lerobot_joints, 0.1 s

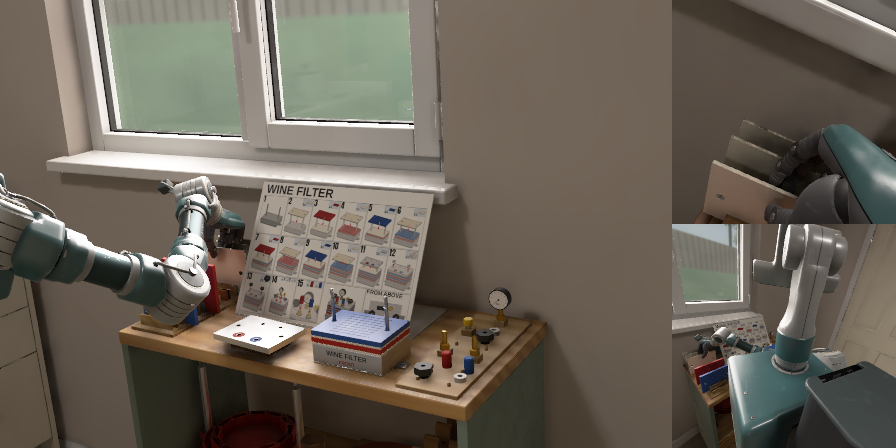R joints 56 -1 -55 76 30 -64 43, 622 223 112, 2 33 -95, 93 35 14, 16, tips 15 31 124, 24 62 126, 6 62 126, -10 40 66, -21 39 60. Torso joints 623. Base. Camera -225 -1524 701, 54 80 -27, 82 -57 -7
{"j1.pos": 56.0, "j2.pos": -1.3, "j3.pos": -54.6, "j4.pos": 75.7, "j5.pos": 30.1, "j6.pos": -64.0, "j7.pos": 42.7, "grip.pos": 17, "thumb_x.pos": 15.1, "thumb_y.pos": 31.2, "thumb_z.pos": 124.3, "index_x.pos": 23.6, "index_y.pos": 62.0, "index_z.pos": 125.6, "middle_x.pos": 6.1, "middle_y.pos": 62.4, "middle_z.pos": 125.5, "ring_x.pos": -9.8, "ring_y.pos": 39.8, "ring_z.pos": 66.1, "little_x.pos": -21.4, "little_y.pos": 38.7, "little_z.pos": 59.8, "t1.pos": 623.5, "forward.pos": 0.0, "left.pos": 0.0, "turn_left.pos": 0.0}

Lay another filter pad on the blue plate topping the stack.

{"j1.pos": 56.1, "j2.pos": -1.4, "j3.pos": -54.6, "j4.pos": 75.4, "j5.pos": 30.0, "j6.pos": -63.9, "j7.pos": 42.6, "grip.pos": 15, "thumb_x.pos": 15.1, "thumb_y.pos": 32.1, "thumb_z.pos": 124.3, "index_x.pos": 23.6, "index_y.pos": 59.9, "index_z.pos": 125.7, "middle_x.pos": 6.1, "middle_y.pos": 60.9, "middle_z.pos": 125.6, "ring_x.pos": -9.9, "ring_y.pos": 39.7, "ring_z.pos": 66.1, "little_x.pos": -21.2, "little_y.pos": 38.7, "little_z.pos": 59.8, "t1.pos": 623.5, "forward.pos": 0.0, "left.pos": 0.0, "turn_left.pos": 0.0}
